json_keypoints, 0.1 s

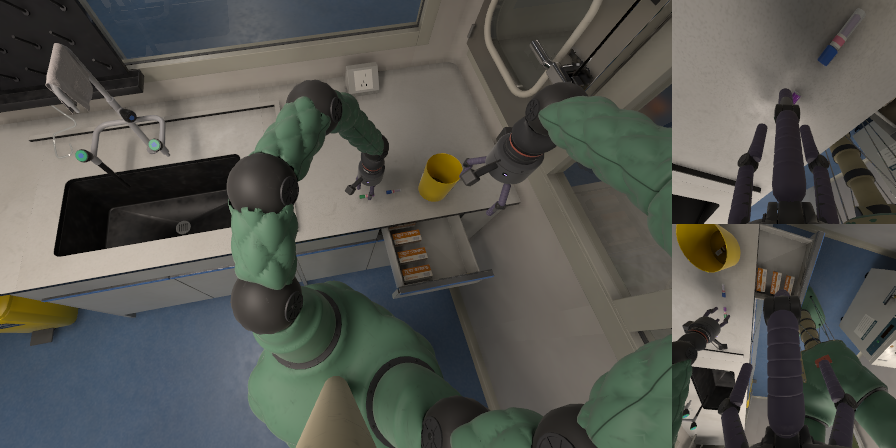R 492 -47 1226, 0 0 -100, 0 -100 0, 102. L 536 249 866, 0 0 -100, 27 -96 0, 51. Camera 24 34 1838, 32 22 -92, 56 -83 0
{"right": {"points": [492.7, -47.1, 1346.1, 492.5, 13.7, 1226.0, 492.4, -108.3, 1226.2]}, "left": {"points": [535.2, 249.5, 985.8, 545.4, 215.4, 865.9, 526.1, 283.3, 865.7]}}

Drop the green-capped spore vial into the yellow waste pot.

{"right": {"points": [492.6, -47.2, 1346.1, 492.5, 13.7, 1226.1, 492.4, -108.3, 1226.2]}, "left": {"points": [536.2, 248.8, 969.0, 545.9, 214.5, 849.1, 527.2, 282.5, 848.9]}}
